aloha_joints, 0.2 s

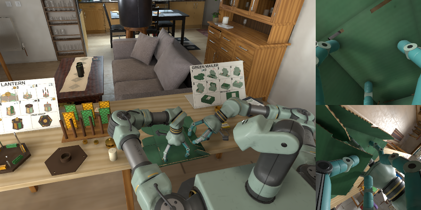R joints 87 43 -85 111 -84 61 130, 456 -29 927, -4 73 -68, -4 68 73, 44, tips 0 -27 146, 27 16 147, -27 16 147. L joints 98 20 -107 97 -109 89 52, 487 59 817, -2 0 -100, 100 5 -2, 111, tips 0 64 146, 55 -32 147, -55 -32 147. Torso joints 258. Base. Camera -199 310 1605, 81 -19 -56, -22 -98 1
[1.713, 0.343, -1.870, 1.697, -1.911, 1.558, 0.907, 0.78, 0.000, 0.064, 0.146, 0.055, -0.032, 0.147, -0.055, -0.032, 0.147, 1.520, 0.756, -1.476, 1.932, -1.464, 1.068, 2.275, 0.31, 0.000, -0.027, 0.146, 0.027, 0.016, 0.147, -0.027, 0.016, 0.147, 0.258, 0.000, 0.000, 0.000]

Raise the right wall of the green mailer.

[1.699, 0.344, -1.875, 1.694, -1.915, 1.549, 0.908, 0.77, 0.000, 0.065, 0.146, 0.052, -0.032, 0.147, -0.053, -0.032, 0.147, 1.528, 0.814, -1.433, 1.919, -1.390, 1.118, 2.190, 0.37, 0.000, -0.037, 0.147, 0.029, 0.017, 0.147, -0.030, 0.017, 0.147, 0.258, 0.000, 0.000, 0.000]
